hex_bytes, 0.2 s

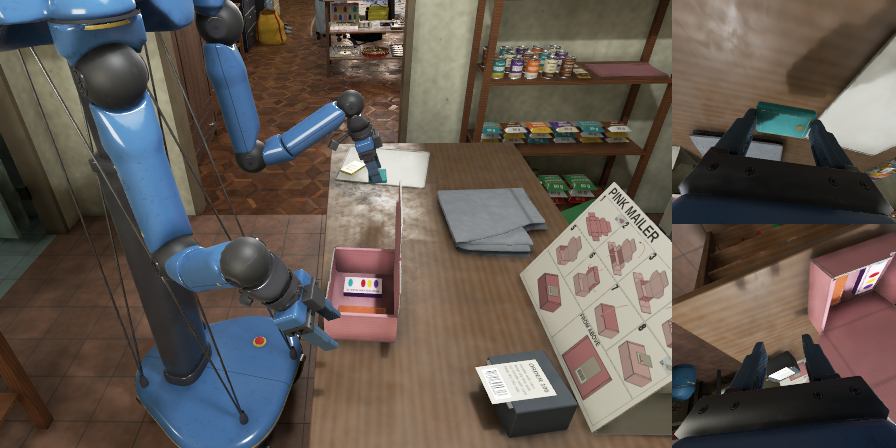R -25 626 587, 54 83 16, 8 -24 97, 50. L 106 664 1249, 34 94 -1, 4 -1 100, 74. Base. Camera 1571, -1 56 83, 100 2 0

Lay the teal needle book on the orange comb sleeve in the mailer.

80080080080080080077D8615597BC80A8078103BF800800800
